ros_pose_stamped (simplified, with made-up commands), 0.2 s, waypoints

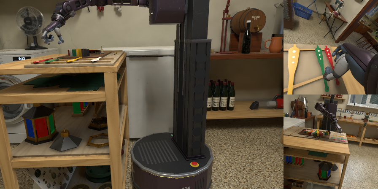R 610 68 919, -11 13 -99, 79 62 -1, 25, tips 13 14 90, 13 65 92, 5 37 62, -8 34 56, -18 33 50. Base. Camera 395 1126 944, -18 -95 -27, -98 19 -2
pose: {position: {x: 0.6103, y: 0.0677, z: 0.9189}, orientation: {x: -0.436, y: -0.896, z: -0.034, w: 0.078}}
gripper: {position: 0.0248}
thumb: {thumb_x: 0.0134, thumb_y: 0.0136, thumb_z: 0.0904}
index: {index_x: 0.0134, index_y: 0.0651, index_z: 0.0916}
middle: {middle_x: 0.0055, middle_y: 0.0368, middle_z: 0.0622}
ring: {ring_x: -0.0079, ring_y: 0.0336, ring_z: 0.0555}
little: {little_x: -0.0178, little_y: 0.0328, little_z: 0.0497}
base: {forward: 0.0000, left: 0.0000, turn_left: 0.000}

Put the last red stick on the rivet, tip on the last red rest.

pose: {position: {x: 0.6358, y: 0.0821, z: 0.9187}, orientation: {x: -0.587, y: -0.805, z: -0.051, w: 0.070}}
gripper: {position: 0.0247}
thumb: {thumb_x: 0.0133, thumb_y: 0.0141, thumb_z: 0.0905}
index: {index_x: 0.0134, index_y: 0.0659, index_z: 0.0913}
middle: {middle_x: 0.0055, middle_y: 0.0368, middle_z: 0.0623}
ring: {ring_x: -0.0080, ring_y: 0.0336, ring_z: 0.0548}
little: {little_x: -0.0175, little_y: 0.0328, little_z: 0.0492}
base: {forward: -0.0001, left: -0.0002, turn_left: 0.000}
